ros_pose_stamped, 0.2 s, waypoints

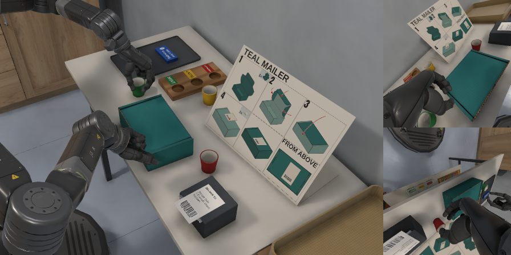R 423 -227 144, 78 -28 -55, -13 80 -58, 28, tips 15 26 125, 23 68 126, 6 68 126, -10 40 66, -22 39 60. L 473 90 139, -17 -18 -97, -95 29 11, 18, tips 15 -31 124, 24 -64 126, 7 -63 125, -10 -40 66, -21 -39 60. Base. Camera 266 -939 974, 25 67 -70, 94 -34 1
right_pose: {position: {x: 0.4227, y: -0.2267, z: 0.1438}, orientation: {x: -0.190, y: 0.861, z: -0.251, w: 0.400}}
right_gripper: {position: 0.0276}
right_thumb: {thumb_x: 0.0151, thumb_y: 0.0257, thumb_z: 0.1246}
right_index: {index_x: 0.0235, index_y: 0.0685, index_z: 0.1257}
right_middle: {middle_x: 0.0063, middle_y: 0.0681, middle_z: 0.1255}
right_ring: {ring_x: -0.0100, ring_y: 0.0401, ring_z: 0.0660}
right_little: {little_x: -0.0215, little_y: 0.0393, little_z: 0.0597}
left_pose: {position: {x: 0.4726, y: 0.0904, z: 0.1387}, orientation: {x: 0.596, y: -0.794, z: 0.021, w: 0.121}}
left_gripper: {position: 0.0176}
left_thumb: {thumb_x: 0.0153, thumb_y: -0.0307, thumb_z: 0.1240}
left_index: {index_x: 0.0237, index_y: -0.0635, index_z: 0.1256}
left_middle: {middle_x: 0.0066, middle_y: -0.0631, middle_z: 0.1252}
left_ring: {ring_x: -0.0099, ring_y: -0.0404, ring_z: 0.0661}
left_little: {little_x: -0.0208, little_y: -0.0388, little_z: 0.0598}
base: {forward: 0.0000, left: 0.0000, turn_left: 0.000}

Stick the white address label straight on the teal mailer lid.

right_pose: {position: {x: 0.4241, y: -0.2806, z: 0.1362}, orientation: {x: -0.358, y: 0.752, z: -0.311, w: 0.457}}
right_gripper: {position: 0.0281}
right_thumb: {thumb_x: 0.0152, thumb_y: 0.0254, thumb_z: 0.1246}
right_middle: {middle_x: 0.0062, middle_y: 0.0679, middle_z: 0.1256}
right_ring: {ring_x: -0.0098, ring_y: 0.0402, ring_z: 0.0652}
right_little: {little_x: -0.0213, little_y: 0.0393, little_z: 0.0597}
left_pose: {position: {x: 0.4915, y: 0.0790, z: 0.1413}, orientation: {x: 0.546, y: -0.834, z: -0.037, w: 0.069}}
left_gripper: {position: 0.0178}
left_thumb: {thumb_x: 0.0153, thumb_y: -0.0297, thumb_z: 0.1244}
left_index: {index_x: 0.0238, index_y: -0.0631, index_z: 0.1257}
left_middle: {middle_x: 0.0065, middle_y: -0.0622, middle_z: 0.1247}
left_ring: {ring_x: -0.0099, ring_y: -0.0406, ring_z: 0.0661}
left_little: {little_x: -0.0213, little_y: -0.0387, little_z: 0.0598}
base: {forward: -0.0001, left: -0.0001, turn_left: 0.000}
